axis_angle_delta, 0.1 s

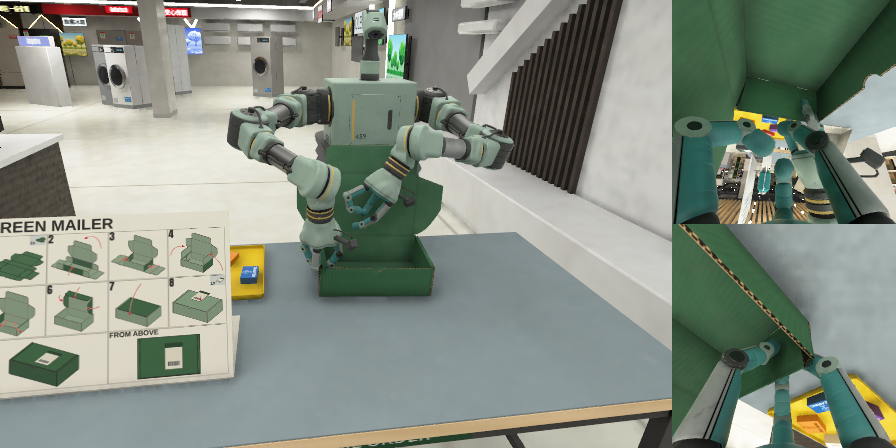R 555 -244 58, -18 5 -98, 15 -99 -8, 13, tips 0 -14 149, -2 11 145, -18 7 142. L 503 -149 149, 1 -56 -83, 79 51 -33, 9, tips 0 0 147, 16 -10 108, -16 -10 108. Base. Camera 1437 -387 553, -90 18 -39, 19 98 2

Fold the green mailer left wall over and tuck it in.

right position: -1.2 -2.4 0.0; rotation: -0.19 0.10 0.98 2.1; gripper: 1.6; thumb: 0.0 3.0 -1.9; index: 0.0 -2.5 -0.7; middle: 0.1 -1.0 -0.3
left position: -1.3 -3.2 -0.2; rotation: -0.43 0.15 0.89 2.7; gripper: 1.0; index: 0.0 0.0 0.0; middle: 0.0 0.0 0.0
base: 0.0 0.0 0.0
